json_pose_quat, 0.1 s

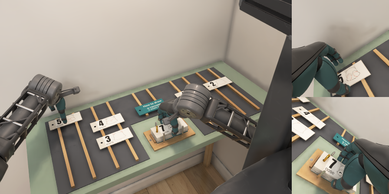R 514 -25 860, 4 -2 -100, 99 13 3, 50, tips 15 13 124, 24 78 125, 6 78 125, -10 41 64. L 705 320 872, 2 0 -100, -99 -12 -2, 61, tips 15 -9 124, 24 -84 126, 6 -85 125, -10 -40 66. Base. Camera -22 193 1469, 75 -20 -63, -31 -95 -6
{"right": {"position": [0.514, -0.025, 0.860], "rotation": [0.020, 0.658, 0.753, 0.006], "gripper": 0.050, "thumb": [0.015, 0.013, 0.124], "index": [0.024, 0.078, 0.125], "middle": [0.006, 0.078, 0.125], "ring": [-0.010, 0.041, 0.064]}, "left": {"position": [0.705, 0.320, 0.872], "rotation": [0.009, -0.749, 0.662, -0.008], "gripper": 0.061, "thumb": [0.015, -0.009, 0.124], "index": [0.024, -0.084, 0.126], "middle": [0.006, -0.085, 0.125], "ring": [-0.010, -0.040, 0.066]}, "base": [0.000, 0.000, 0.000]}

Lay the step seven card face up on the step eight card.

{"right": {"position": [0.514, -0.024, 0.860], "gripper": 0.068, "thumb": [0.015, 0.004, 0.124], "index": [0.024, 0.088, 0.125], "middle": [0.006, 0.089, 0.125]}, "left": {"gripper": 0.062, "thumb": [0.015, -0.008, 0.124]}}
